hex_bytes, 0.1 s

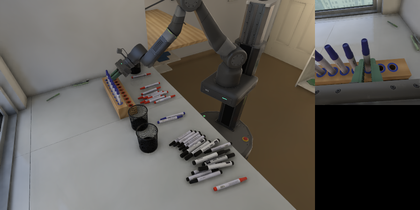R -290 574 902, -77 50 -39, -45 0 89, 12. Base. Camera 1503, -3 65 76, 100 4 0

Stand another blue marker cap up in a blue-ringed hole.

7EB7FF80E800800800FEE800800800
